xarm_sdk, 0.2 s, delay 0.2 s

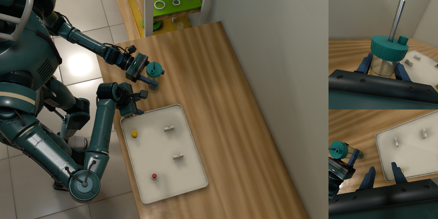R 423 -94 168, 42 21 -88, 23 -97 -12, 44. L 498 70 90, 89 -44 -9, -45 -90 0, 53. Base. Camera 453 -699 1404, 5 43 -90, 100 -2 4
right.set_servo_cartesian([422.9, -94.3, 167.7, -172.5, -27.2, 10.2])
right.set_gripper_position(336)
left.set_servo_cartesian([498.0, 69.5, 89.8, 178.8, -85.0, -25.2])
left.set_gripper_position(407)
base.move(0.0, 0.0, 0.0)

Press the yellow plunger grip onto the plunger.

right.set_servo_cartesian([408.1, -133.2, 118.9, -176.2, -33.2, 28.8])
left.set_servo_cartesian([498.0, 69.4, 89.8, 177.2, -85.0, -23.6])
left.set_gripper_position(335)
base.move(-0.1, -0.1, 0.0)
